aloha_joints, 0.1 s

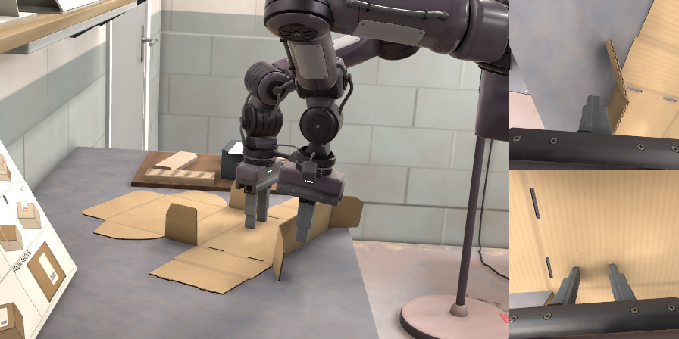R joints 81 -3 -112 46 -68 8 143, 565 -11 875, 0 0 -100, 1 100 0, 40. L joints 100 36 -124 117 -60 -11 88, 396 144 923, 10 0 -100, 98 19 10, 0. Torso joints 813. Base. Camera -140 1432 1412, 43 -87 -26, -89 -46 5
[1.739, 0.628, -2.167, 2.047, -1.048, -0.194, 1.542, 0.00, 1.419, -0.046, -1.959, 0.806, -1.183, 0.143, 2.491, 0.37, 0.813, 0.000, 0.000, 0.000]

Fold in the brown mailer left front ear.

[1.703, 0.741, -2.161, 2.017, -1.068, -0.130, 1.530, 0.00, 1.393, -0.055, -1.973, 0.780, -1.161, 0.150, 2.473, 0.37, 0.812, 0.000, 0.000, 0.000]
